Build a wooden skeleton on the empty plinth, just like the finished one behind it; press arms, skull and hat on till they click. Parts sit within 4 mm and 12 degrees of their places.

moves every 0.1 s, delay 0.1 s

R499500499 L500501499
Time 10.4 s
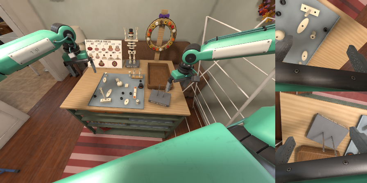C548 R561599345500600499405500469110e634508301 L420584361500600500405500470110e372543283 E483548

R497500494
R494501487 L499500498
R490501479 L499500498
R486500473
R487500475
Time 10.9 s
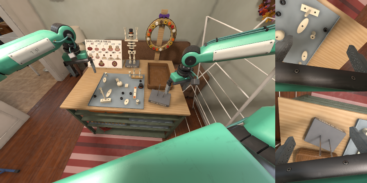C548 R557599338500600499405500470110e634507301 L420584361500600500405500470110e372543283 E483548

R491501482
R495501490
hold
hold
hold
hold
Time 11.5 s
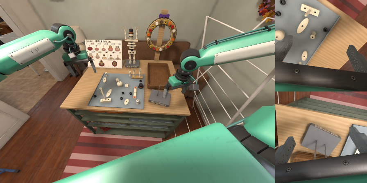C548 R554599332500600499405500469110e632504301 L420584361500600500405500470110e372543283 E483548

hold
R499501498
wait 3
R500498498 L500498499
R499492498e499490500 L500492499e502490501
R499484499e498482501 L500484498e501482501
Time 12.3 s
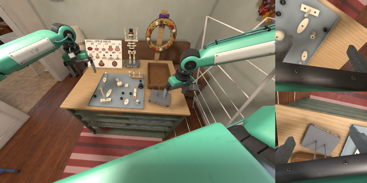C548 R554598332500600499405500469110e632504301 L420583361500600500405500470110e372543283 E483548

R500478499e499477500 L499477498e501477501
R500475498e500476498 L499475498e502476502
R500477498e499477499 L500477498e502476502
R500479499e499477500 L500479499e502477502
R500479499e499477500 L499479499e502477502
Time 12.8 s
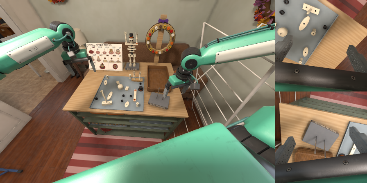C548 R554597332500600500405500469110e633504300 L420582361500600500405500470110e372542283 E483548

R499479499e498477501 L499480499e502477501
R499481498e498478501 L500481498e502478501
R500485498e498479502 L500484498e501480501
R500492499e498484504 L500492498e501486501
Re498493503
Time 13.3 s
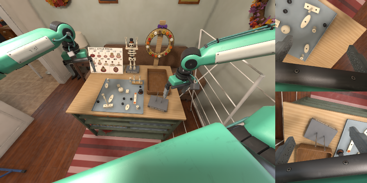C548 R554598332500600499405500469110e632504301 L420582361500600500405500470110e372542283 E483548

hold
hold
hold
hold
B501500496
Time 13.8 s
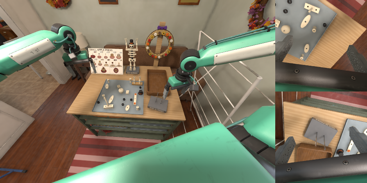C548 R554599332500600499405500469110e632505301 L420584360500600499405500470110e372543283 E483548

L499500499 B504502486
B509504473
B514505459
B517506448
B520507439
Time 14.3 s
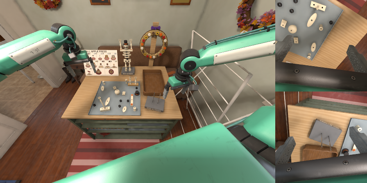C548 R554599332500600499405500469110e632505302 L420584361501600500405500470110e372543284 E483548

B523507432
B524508428
B524508426
B524508426
B523507431
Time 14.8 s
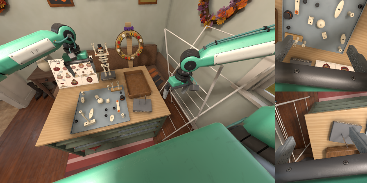C548 R554599332500600499405500469110e632505301 L420584361500600500405500470110e372543283 E483548

B521507438
B517506447
B513505458
B510504469
B505502483
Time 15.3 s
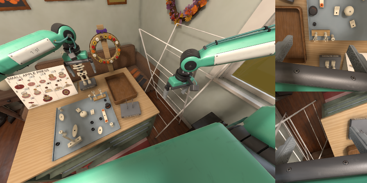C548 R554599331500600499405500469110e632505300 L420584360500600499405500470110e372543282 E483548

hold
hold
hold
hold
hold
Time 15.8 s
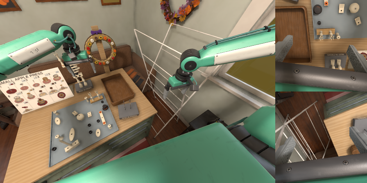C548 R554599332500600499405500469110e632505301 L420584360500600500405500470110e372543283 E483548

hold
hold
hold
E502500
E519499
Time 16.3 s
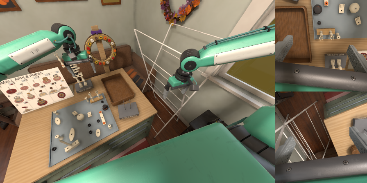C548 R554599332500600499405500469110e632505301 L420584361500600500405500470110e372543283 E483548

E548498
E578497
E594496
E589496
E564497
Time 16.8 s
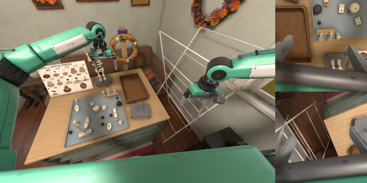C548 R575599318500600499400500491110e645505272 L450584375500600499400500491110e387543309 E495548

hold
hold
hold
hold
hold
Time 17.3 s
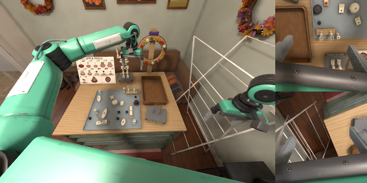C547 R597599295500600499402500518110e651505231 L492584384500600499402500518110e413543338 E511547

hold
L496508498499496500500
L492515497498491500500
L488522497497486500500
L486526497496484500500
L486528496496483500500
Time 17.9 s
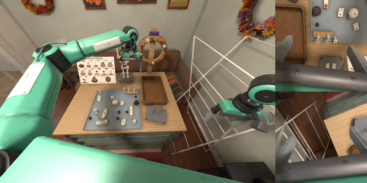C547 R597599295500600499402500518110e651505231 L490588383500600497400500509110e411546337 E511547

L487528495496483500500
L487528495496483499500
L487528496496482499500
L486527497496482499500
L487528496496483499500
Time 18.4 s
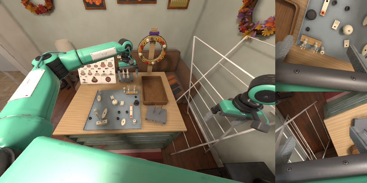C547 R597599295500600499402500518110e651505231 L483605381503599489404500473110e405554335 E511547

L487528496497483498500
L488528496497483498460
L487528496497482498460
L488527497497483497460
L488527497497483497474
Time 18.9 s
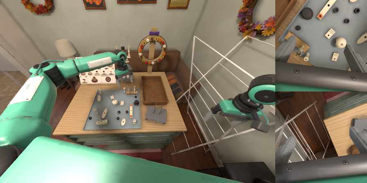C547 R597599295500600499402500518110e652505231 L477618380509598485416500446098e398563332 E511547

L488528497497483497500
L488527497497483497500e488510492
L488527497498483497500e487508491
L488528497498482497500
L488528497498482496500
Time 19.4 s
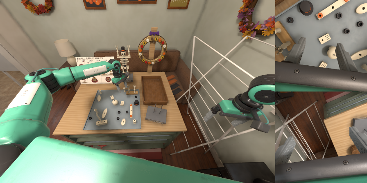C547 R597599295500600499402500518110e652505231 L471633378520597484438500422061e390570327 E511547

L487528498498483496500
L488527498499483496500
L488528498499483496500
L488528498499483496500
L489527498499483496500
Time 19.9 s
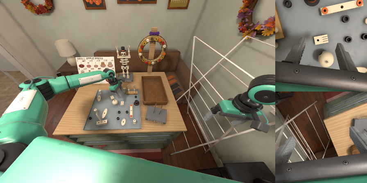C547 R597599295500600499402500518110e652505231 L465648377531594489467500406061e383577320 E511547

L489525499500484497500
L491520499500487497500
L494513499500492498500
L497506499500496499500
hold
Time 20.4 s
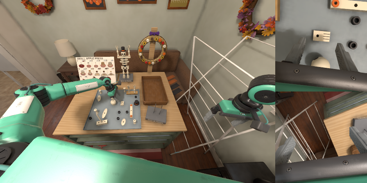C547 R597599295500600499402500518110e652505231 L459661377539592498495500400061e378582314 E511547

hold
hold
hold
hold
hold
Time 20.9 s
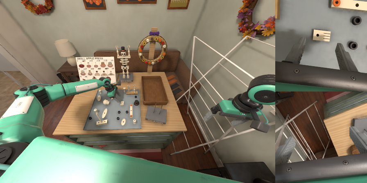C547 R597600295500600499402500518110e652505231 L459661377539592498496500400061e378582314 E511547

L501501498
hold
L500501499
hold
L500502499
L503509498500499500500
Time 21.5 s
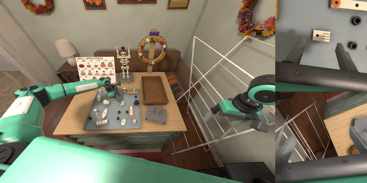C547 R597600295500600499402500518110e652505231 L459661377539592498496500400061e378582314 E511547

L506517498500498500500
L508523498501497500500
L509527497501497500500e510508505
L507525497500498500500
L504519498500498500500
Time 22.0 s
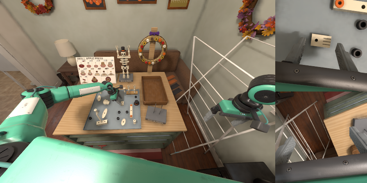C547 R597600295500600499402500518110e652505231 L463671376539592500500500400061e381586315 E511547

L502516498
L500512499
L499507499
L500502499
hold
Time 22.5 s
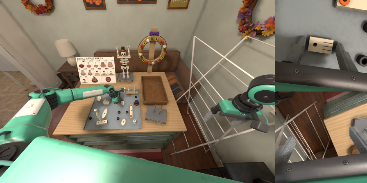C547 R597600295500600499402500518110e652505231 L464678376539592501502500400061e384590316 E511547

hold
L500501499500500500472
hold
hold
hold
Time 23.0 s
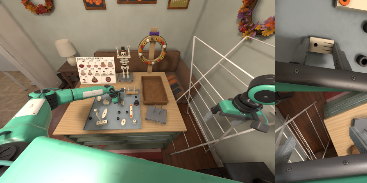C547 R597600295500600499402500518110e652505231 L464678376539592501502500400046e384590316 E511547

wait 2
L500498500
L501488499
L505478497
L517473491500502500500
L532473485500504500500
L540474482500505500500
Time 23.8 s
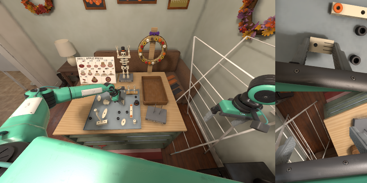C547 R597600295500600499402500518110e652505231 L467670374539592500501500400046e383586316 E511547

L541475481500505500500
L542475481500504500500
L541476481500504500500
L540476481500505500500e521490517
L541476481500505500500
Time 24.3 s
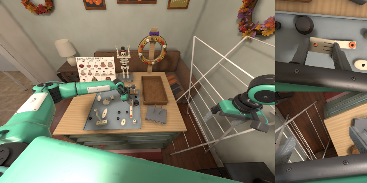C547 R597600295500600499402500518110e651505231 L489656365539592497492500400046e390584323 E511547

L541475481500505500500
L541475481500505500500
L540475481500504499500
L540476481500504499500
L539477481500505500500
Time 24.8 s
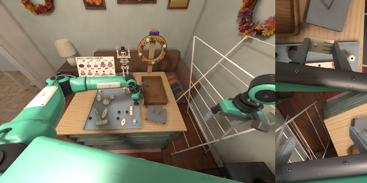C547 R597599295500600499402500518110e651505231 L512642355539592494483500401046e404579332 E511547

L538477482500505500500
L528483486
L518488491500502500500
L508495495
hold
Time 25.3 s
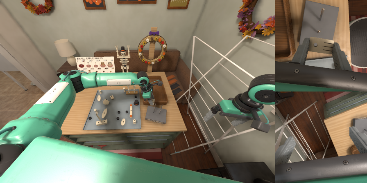C547 R597599295500600499402500518110e651505231 L529632348538592491477500403046e417576337 E511547

hold
hold
L499500499
hold
L498500499
hold
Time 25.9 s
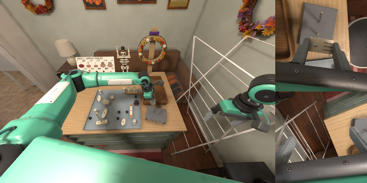C547 R597599295500600499402500518110e651505231 L530631348538592491476500403046e418576337 E511547

hold
hold
L507505496
L514509493e515500503
L513509494
L506507497
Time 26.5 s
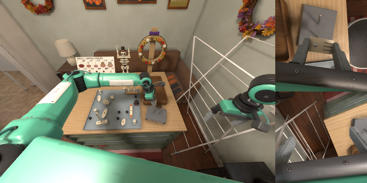C547 R597599295500600499402500518110e651505231 L533633346538592491476500403046e422577338 E511547

L501507498
L499508499
L499509499
L499509499
L499506499
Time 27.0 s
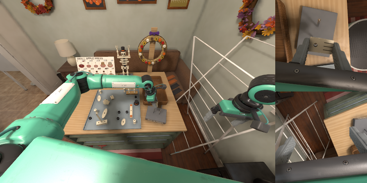C547 R597599295500600499402500518110e651505231 L535637346538592491476500403046e423579338 E511547

hold
L498501499
hold
hold
hold
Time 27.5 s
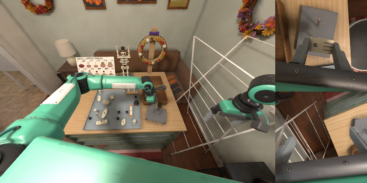C547 R597599295500600499402500518110e651505231 L535639346538592491476500403046e423579338 E511547

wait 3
L498514499
L498528500
L498538500
L498540499
L498541499
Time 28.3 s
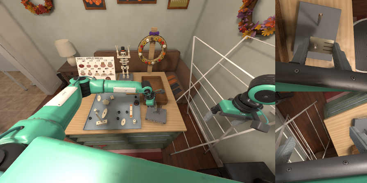C547 R597599295500600499402500518110e651505231 L535651346538592491476500403046e424585336 E511547

L498539499
L498538499500501500500
L499533500
L499523500
L499511499
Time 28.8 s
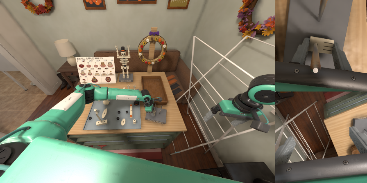C547 R597599295500600499402500518110e651505231 L534670346538592490475500403046e427595333 E511547

L499504499
hold
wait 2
L499502499501500500510
L499502499501500500508
hold
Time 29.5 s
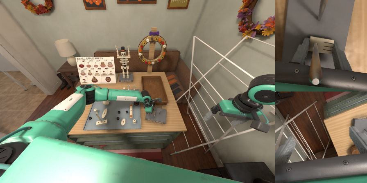C547 R597599295500600499402500518110e651505231 L534671346538592490476500403051e427596332 E511547

hold
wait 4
L500500500
hold
hold
hold
